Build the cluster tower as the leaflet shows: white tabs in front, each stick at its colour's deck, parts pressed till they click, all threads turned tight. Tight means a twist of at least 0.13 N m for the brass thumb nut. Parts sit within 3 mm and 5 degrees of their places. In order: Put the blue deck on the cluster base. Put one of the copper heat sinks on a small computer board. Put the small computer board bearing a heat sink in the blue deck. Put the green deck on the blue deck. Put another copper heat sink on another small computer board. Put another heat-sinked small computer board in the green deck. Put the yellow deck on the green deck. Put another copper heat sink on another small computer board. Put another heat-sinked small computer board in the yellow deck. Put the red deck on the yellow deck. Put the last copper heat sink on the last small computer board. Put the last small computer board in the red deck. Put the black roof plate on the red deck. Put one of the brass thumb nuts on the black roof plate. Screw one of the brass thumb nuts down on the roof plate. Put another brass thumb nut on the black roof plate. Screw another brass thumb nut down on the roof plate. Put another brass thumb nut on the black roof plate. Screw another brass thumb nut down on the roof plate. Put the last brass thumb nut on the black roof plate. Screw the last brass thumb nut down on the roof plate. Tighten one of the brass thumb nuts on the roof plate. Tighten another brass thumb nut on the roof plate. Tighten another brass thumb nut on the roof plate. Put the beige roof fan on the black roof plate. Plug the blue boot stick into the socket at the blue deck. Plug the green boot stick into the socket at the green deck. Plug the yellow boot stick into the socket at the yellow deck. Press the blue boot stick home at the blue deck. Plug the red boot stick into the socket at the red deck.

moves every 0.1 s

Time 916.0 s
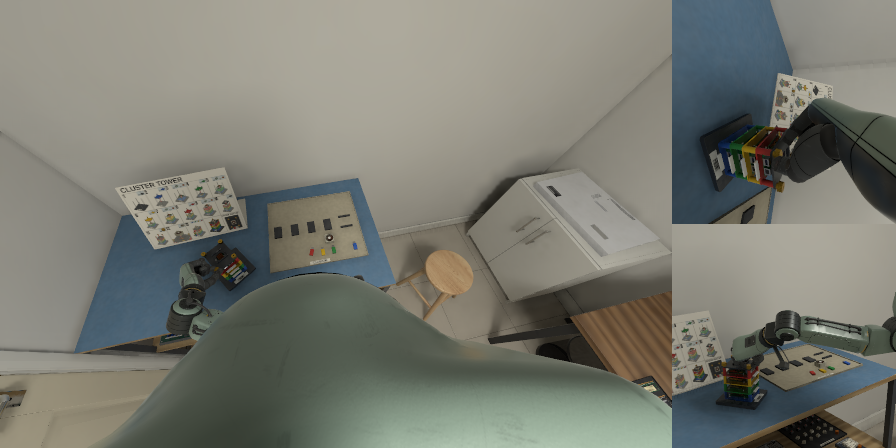C558 R389699323529569566409500540003t520539649i524569650m508552583r487549574e483667249

R498502501499516499500m500500496r500501497
R499503502499516499500
R499503502499516499500t504530488i503473488m500500496r500501497
R499502501500515499500
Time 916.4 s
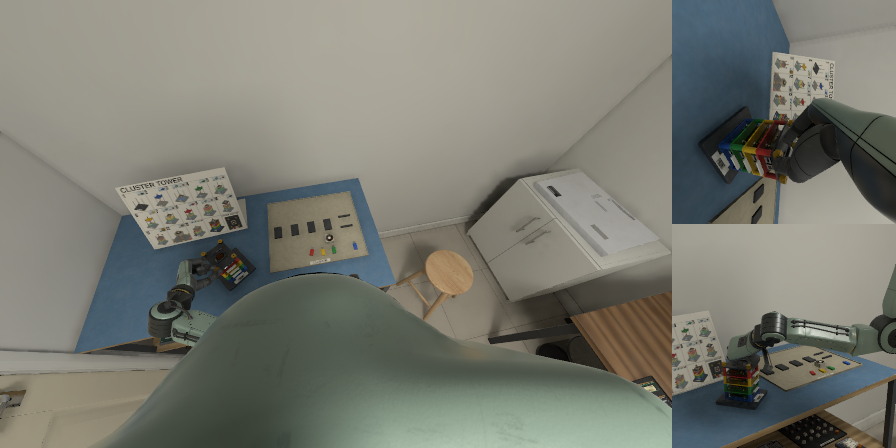C558 R389699323543570557420500561003t519539649i522569650m508552578r487550570e474665251

R500502501500511499500m500501497r500501497
hold
R501500500499502499500
hold
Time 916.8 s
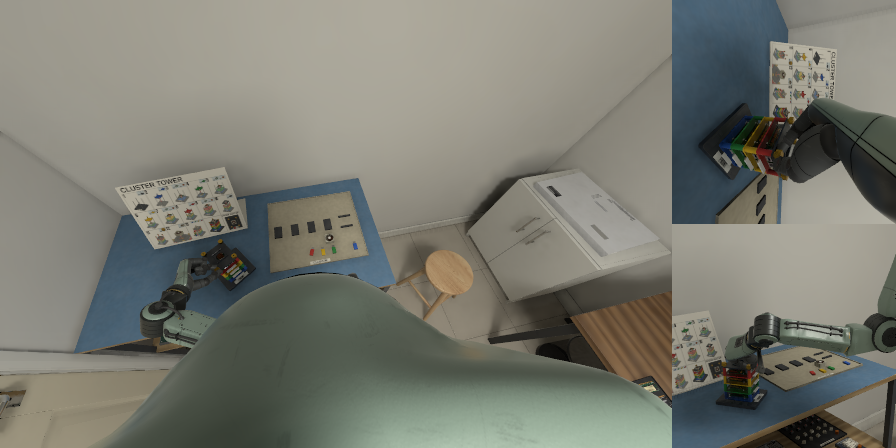C558 R389700322548570554425500566003t518539648i522569650m508553576r486551568e469663252

hold
Rt503516495i502486495
Rt500501500i500500501
Rt500499500i500501500
hold
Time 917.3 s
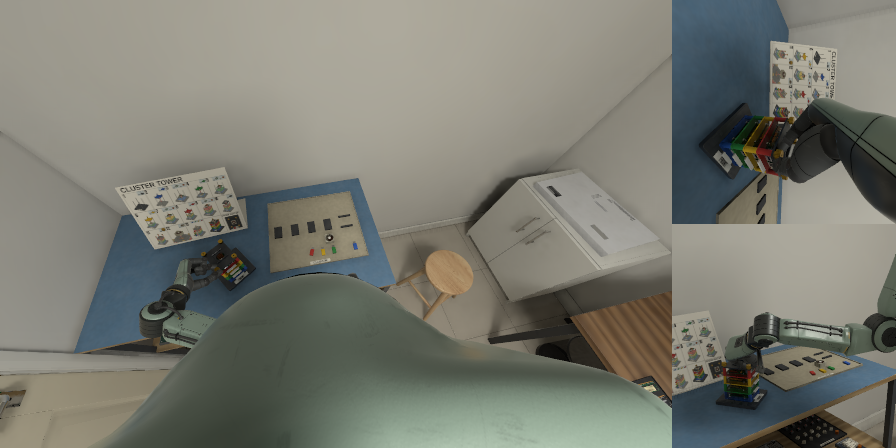C558 R389700322548570554425500566005t518538649i521571651m508553576r486551568e469663252

R501501501t500499500i500500499
hold
Rt500495500i499504500m500500501r500500501
Rt501496500i499506500m500498504r500498506
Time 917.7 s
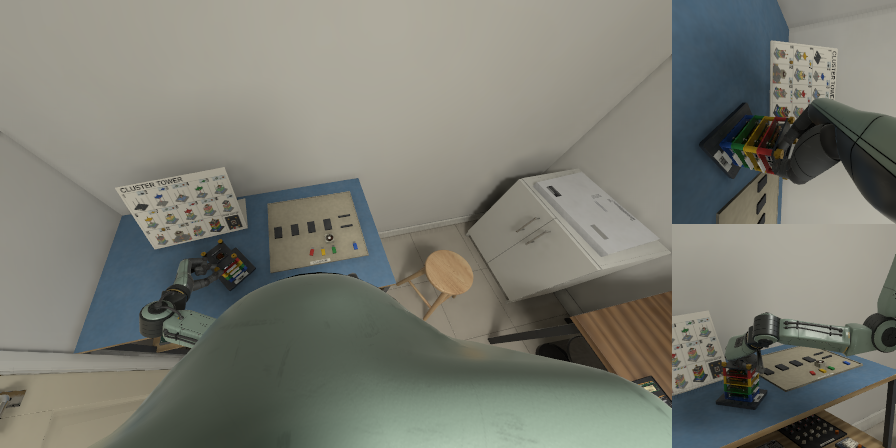C558 R389700323548569553425501567009t518535649i521573650m508553577r486551569e469663252

Rt501498500i499507500m500499508r500499506
Rt501500500i499506500m500500506r500499507
Rt501501500m500500503r500499506
Ri500502500m500500503r500499505
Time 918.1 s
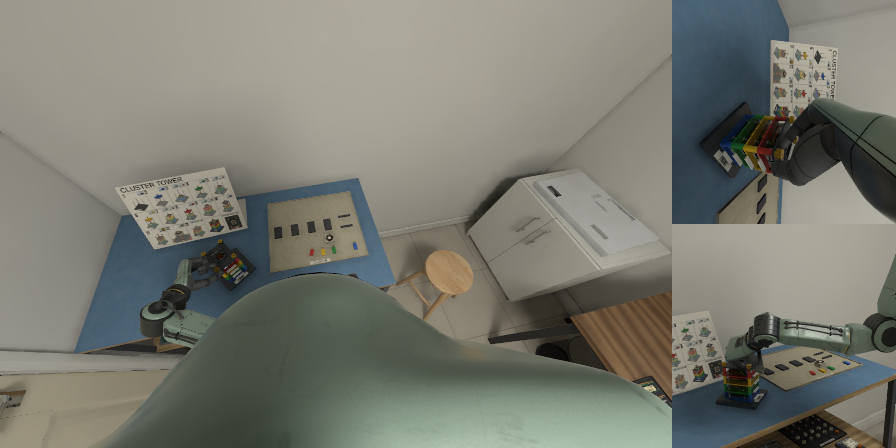C558 R389700323548570553425501567013t519534649i520580650m508552584r487548578e469663252

hold
Rm500500503
Ri500499501m500500503
R500500500500496500500
R501500499500490500500i500498501m499501502
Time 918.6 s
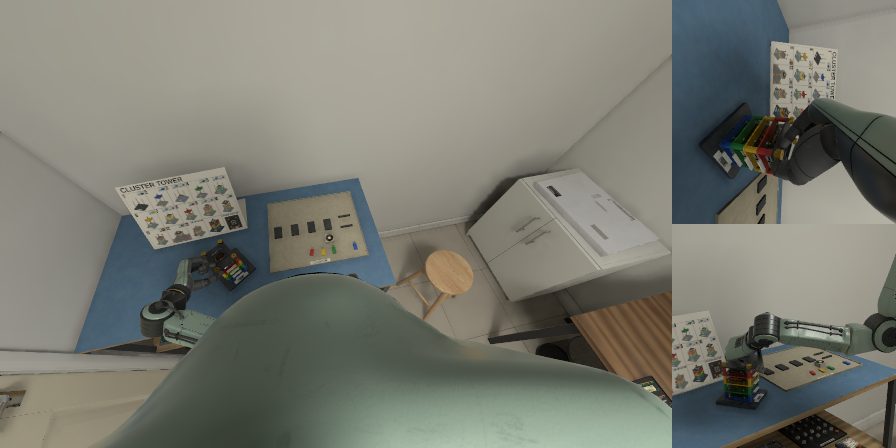C558 R389700323547569555424501565012t519535649i520580651m508552588r487548579e470664252

R502501499500486500500i500498500m499501502
R502500499500484501500
R503500499500483501500i500498499m500500501
R503501499500483500500
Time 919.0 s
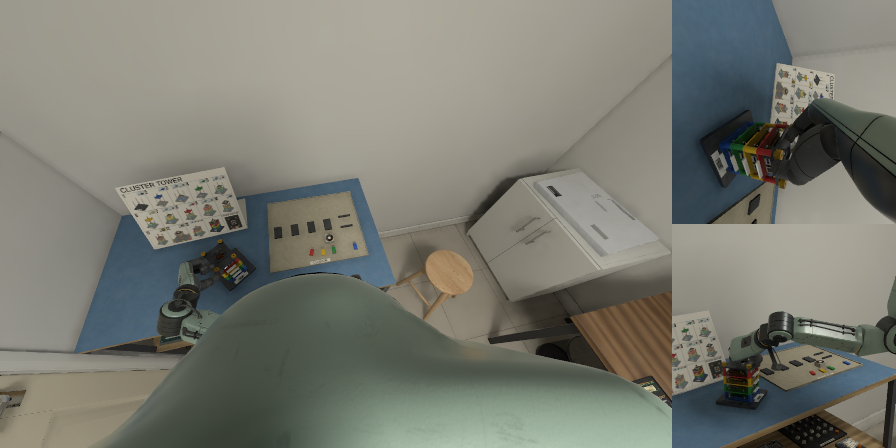C558 R389700322533570564411500545012t519535649i520578650m508552589r487548579e480666250

R502501499500483500500
R503500499500484500500
R503500499500484500500
R503500500500485501500
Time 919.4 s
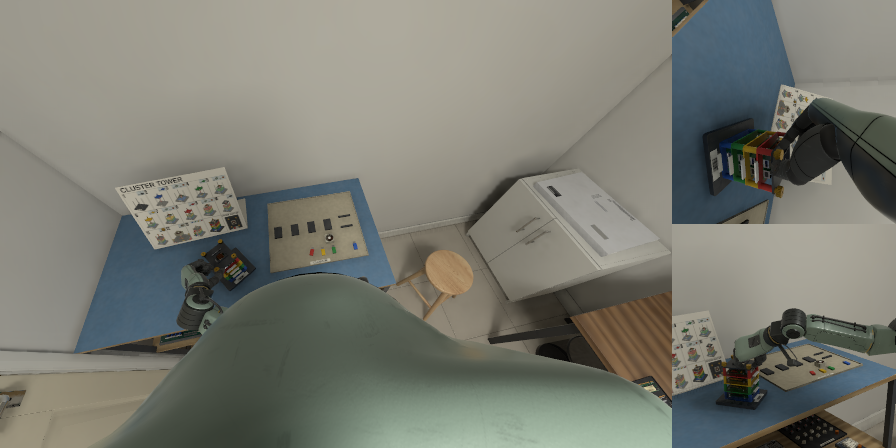C558 R389700322516570570402501522011t519535649i520577650m508552590r487548579e490667248

R502500500500489501500
hold
R500500501500499500500
hold
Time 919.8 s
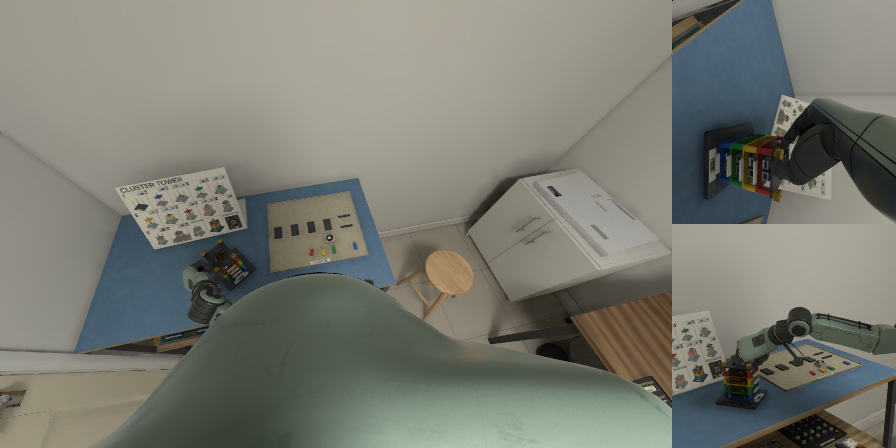C558 R389700322508570571401500512011t519535649i521577650m508552590r487548579e493668247

Rt500504500i500497500
Rt500505500i500496500
Rt500505500i500496500
Rt500502500i501495500
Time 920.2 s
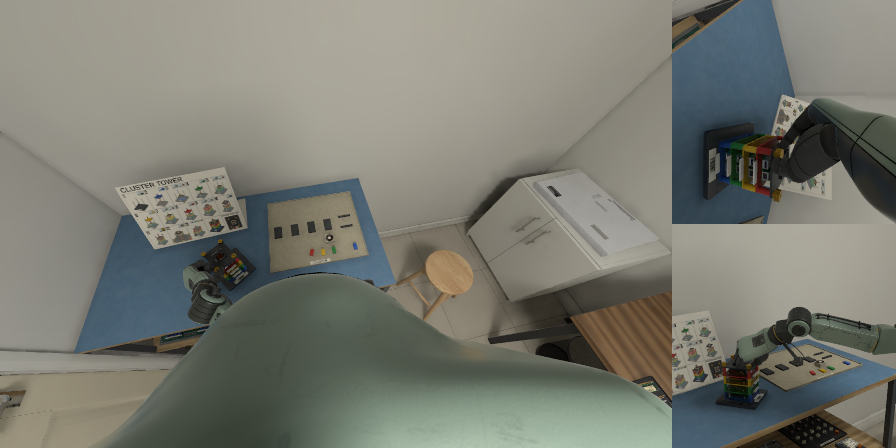C558 R389700322508570571401500512006t519538649i521574650m508552590r487548579e493668247

Rt500500499i501495500
Ri501495500
Rt501507498i501495498
Rt502520495i502485494m500500497r500501498
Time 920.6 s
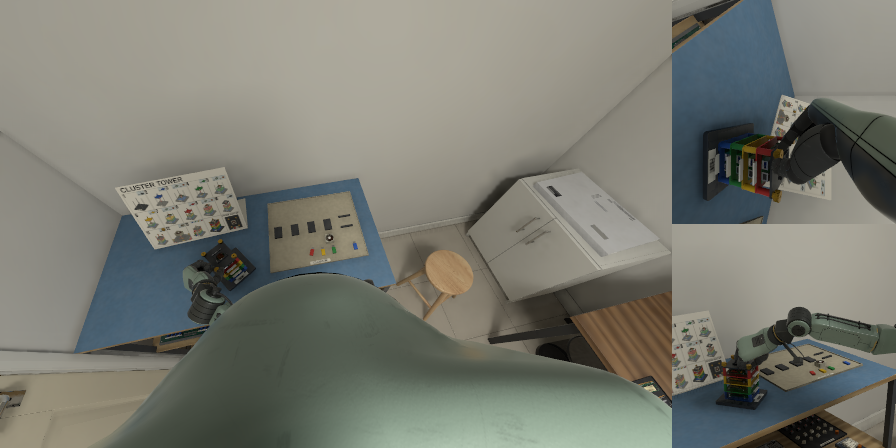C558 R389700322508570571401500512005t519538648i522571650m508552590r487548579e493668247

Rt503530490i504475489m500500496r500500496
Rt504532488i505472488
R499500500500503500500m500500496r500500497
R498501500500509500500m500500496r500500497
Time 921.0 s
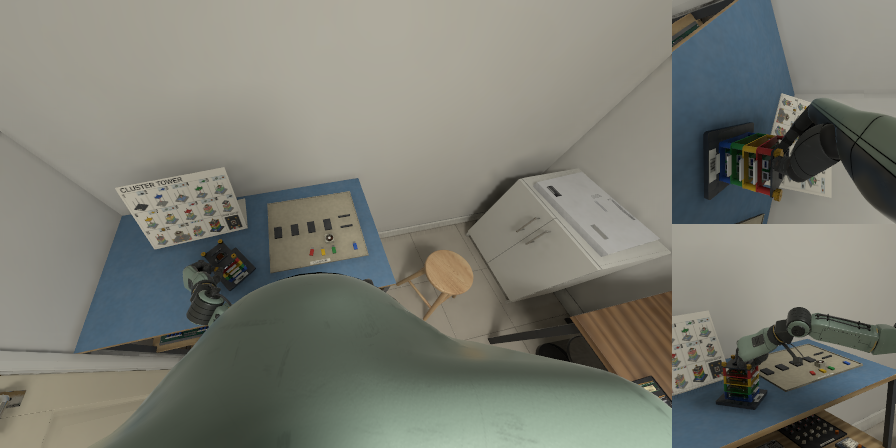C558 R389700322511570571401500515002t519540649i522570650m508553584r487549575e492668247

R497501500500514499500m500500496r500500497
R497501501500517499500m500500496r500501497
R497501501500517500500m500500496r500501497
R497501501500517500500
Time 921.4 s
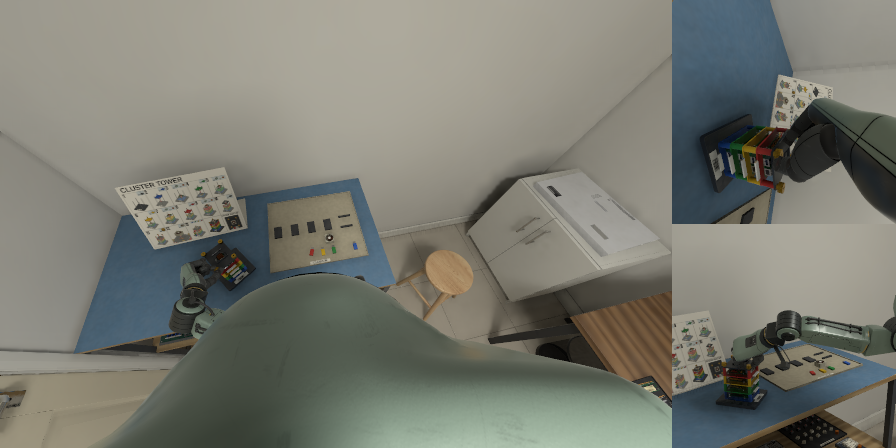C558 R389700323525570567407499536002t518540649i522569649m508553580r487549571e485667249

R497501500500517499500i505474489m500500497r500501497
R497501500500517499500
R497500500499516499500i505475489m500501498r500501498
R497500500499515499500
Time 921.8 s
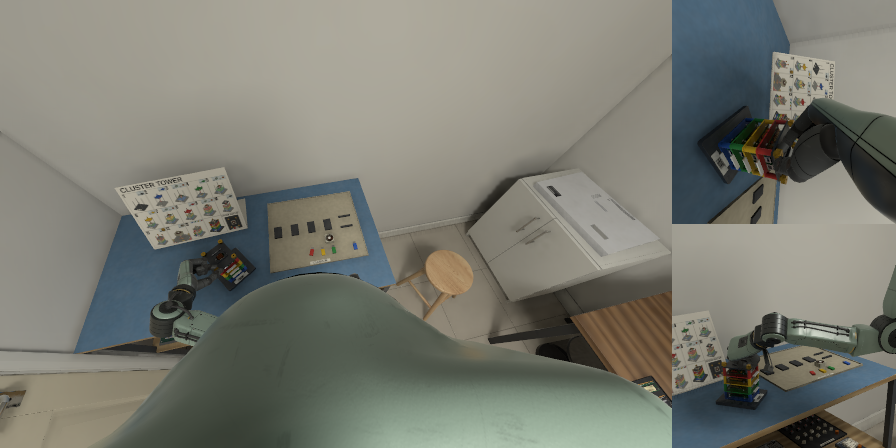C558 R389700323543570558420500560003t517539649i522569649m508554577r486551568e474665251

R498500500500512500500
R498500499500506500500
Rt508531487m500500499r500501499
hold
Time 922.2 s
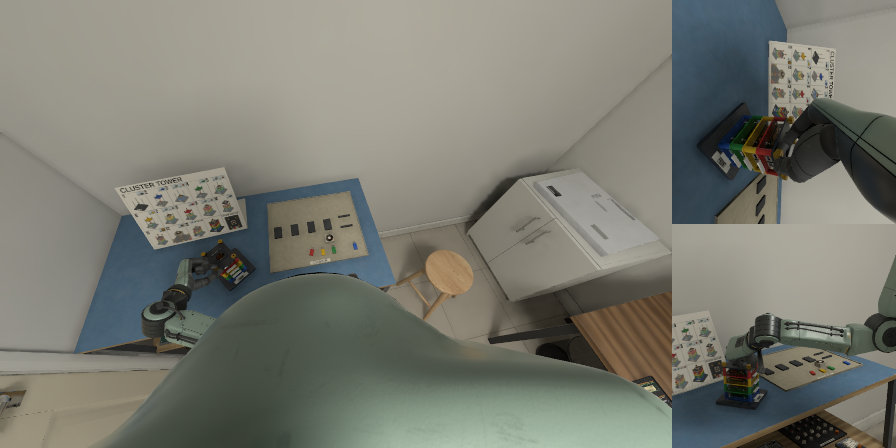C558 R389700323547569554425499566003t517539649i522569649m508554576r486551567e469664252

hold
Rt504517495i502487495
Rt499500500i500499500m500500501r500499501
Ri500501500
Rt500500499
Rt501500500i500501500
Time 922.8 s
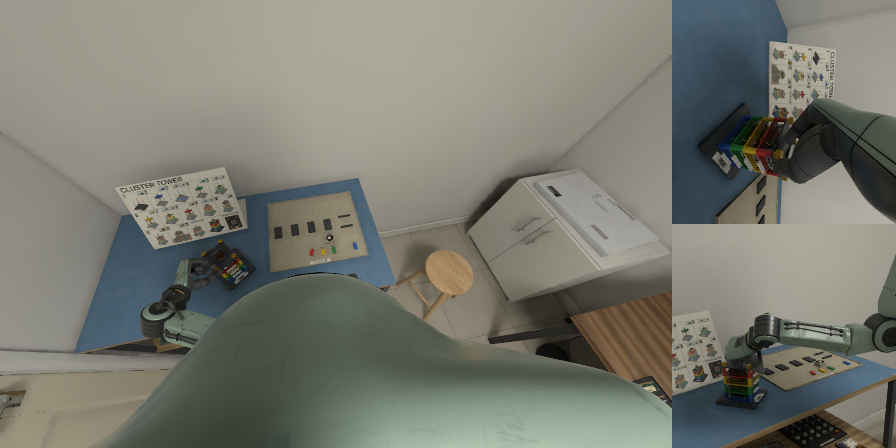C558 R389700323547569554425499566007t516537649i521571650m508554577r486551568e469663252

Rt501500500
Rt501496500i499504500
R501500501t502496500i499507500m500498504r500499505
Rt502498500i499509500m500499504r500497507
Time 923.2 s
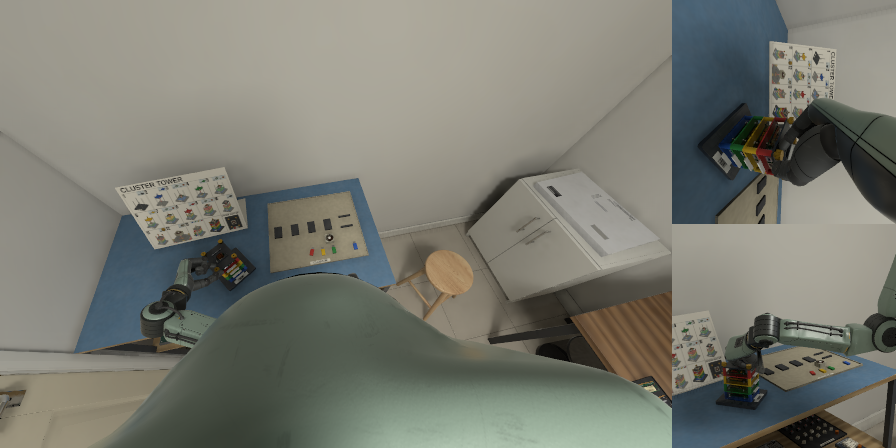C558 R389700323547570554425500566013t518533649i521576650m508553579r487550571e469663252

Ri500504500m500499509r500498508
Rt501502500r500499506
R500500499m500501505r500500504
Rm500500503r500500503
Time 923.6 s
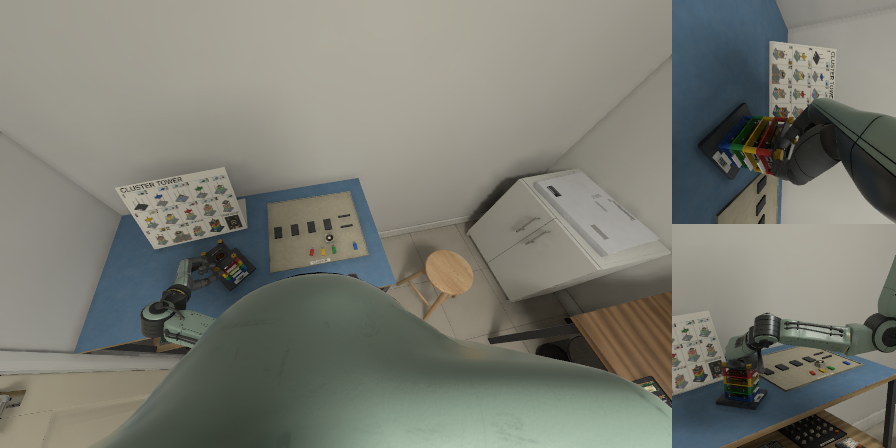C558 R389700323547570554425500566012t519534649i521579650m508553587r487548578e469663252

Ri500499501m500500503
hold
hold
R501500499500496500500i499499500
R501500498500490499500
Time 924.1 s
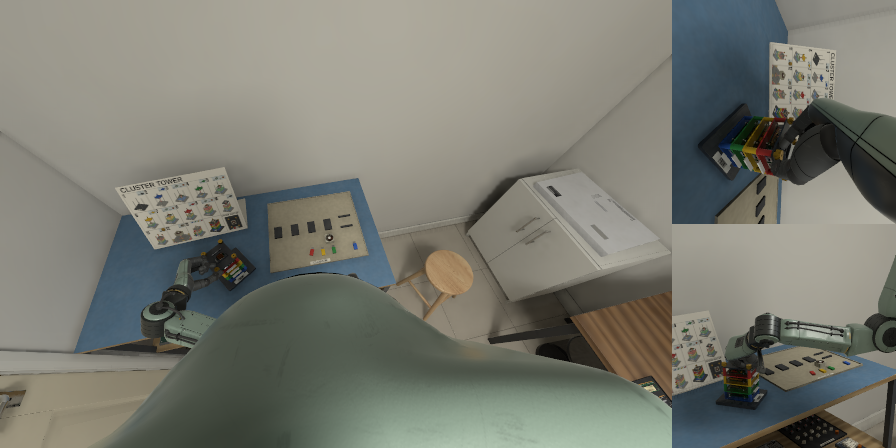C558 R389700322546569555424500564012t519535649i521578651m508552589r487548580e471664252

R502501498499486499500
R503500498499485500500
R503500498500484500500
R502501499500484500500i500500499
